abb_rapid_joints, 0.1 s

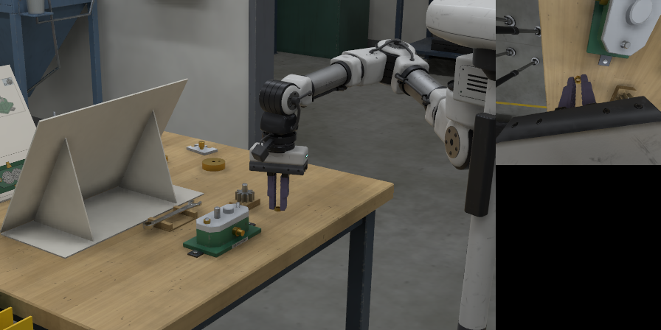R joints 29 102 -86 126 -78 86 -26, 551 224 52, -1 1 -100, 83 56 0, 12. Torso joints 596. Base. Camera -591 1314 683, 71 -62 -33, -66 -75 0
MoveAbsJ [28.7,102.0,-86.1,126.2,-77.8,85.7,-26.4], vmax, fine, tool0;
g_MoveTo 11.7;
Set_torso [595.7];
Set_base [0.0,0.0,0.0];

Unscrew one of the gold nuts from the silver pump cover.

MoveAbsJ [28.4,101.8,-90.5,127.0,-80.6,82.1,-7.5], vmax, fine, tool0;
g_MoveTo 0.0;
